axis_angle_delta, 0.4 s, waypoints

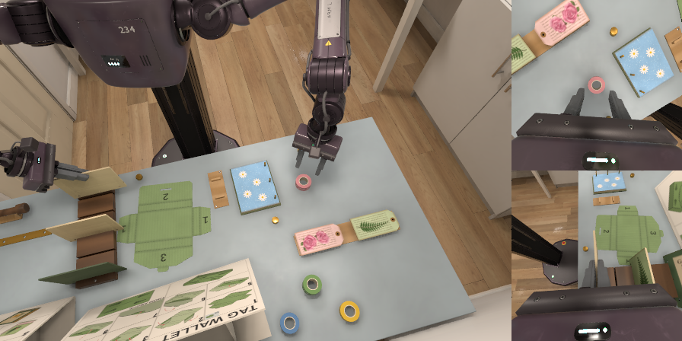R 404 -116 151, -16 61 -77, 97 26 0, 3. L 353 472 97, 19 -12 -97, -39 -92 4, 46. Base. Camera 768 359 849, -47 -4 -88, -1 100 -4

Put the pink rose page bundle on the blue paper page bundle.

right position: -1.0 14.1 1.9; rotation: 0.19 0.38 -0.91 19.8; gripper: 0.0
left position: 0.1 0.1 -0.1; rotation: -0.91 0.41 -0.03 0.1
base: 0.0 0.0 0.0
